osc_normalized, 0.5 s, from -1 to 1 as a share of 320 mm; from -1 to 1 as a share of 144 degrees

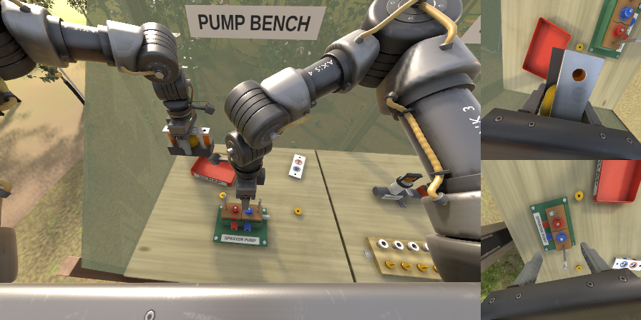R 361 -17 214, 0 0 -100, 100 -8 0, 74. L 528 171 257, 0 0 -100, -100 9 0, 56. Base. Head 0 50. Camera 127 0 649, 64 0 -77, 0 -100 0

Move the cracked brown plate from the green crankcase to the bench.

[0.001, 0.023, -0.263, 0.000, 0.004, -0.003, -0.35, 0.000, 0.000, 0.000, 0.000, 0.000, 0.000, 0.17, 0.000, 0.000, 0.000, 0.000, 0.000]
